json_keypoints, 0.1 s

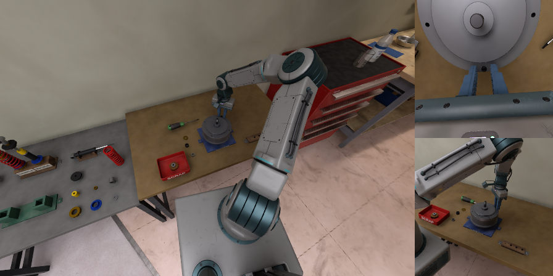R 591 -82 114, 0 0 -100, 58 81 0, 22. Base. Head -12 55. Camera -7 135 797, 55 -12 -82, -22 -98 0
{"arm": {"points": [591.2, -82.3, 234.4, 578.8, -98.7, 114.4, 603.1, -64.8, 114.5]}, "base": [0.0, 0.0, 0.000], "head": [-0.217, 0.968]}

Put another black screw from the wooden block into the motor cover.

{"arm": {"points": [591.1, -83.3, 241.8, 578.7, -99.7, 121.8, 602.9, -65.8, 121.8]}, "head": [-0.216, 0.968]}
